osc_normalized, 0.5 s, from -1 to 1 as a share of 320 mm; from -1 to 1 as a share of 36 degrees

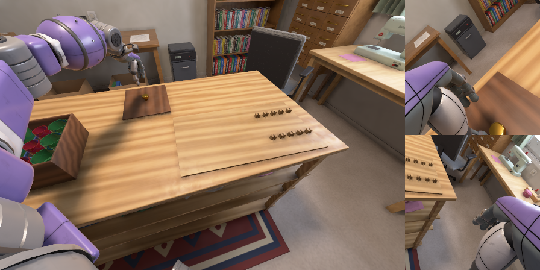R 345 -340 290, 0 0 -100, 100 0 0, 96, tips 15 -12 123, 21 106 124, 4 106 125, -13 107 122. L 581 617 126, 0 0 -100, -86 -51 0, 46, tips 15 -16 124, 24 -77 125, 6 -77 125, -10 -40 66. Base. Head 30 48. Camera 165 39 458, 58 34 -74, 50 -87 0

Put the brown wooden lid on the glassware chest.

[0.000, 0.000, 0.000, 0.000, 0.000, 0.000, -1.00, 0.000, 0.000, 0.000, 0.000, 0.000, 0.000, 0.000, 0.000, 0.000, 0.000, 0.000, 0.000, 0.001, 0.000, -0.202, 0.000, 0.000, 0.000, 0.04, 0.000, 0.000, 0.000, 0.000, 0.000, 0.000, 0.000, 0.000, 0.000, 0.000, 0.000, 0.000, 0.000, 0.000, 0.000, 0.000, 0.000]
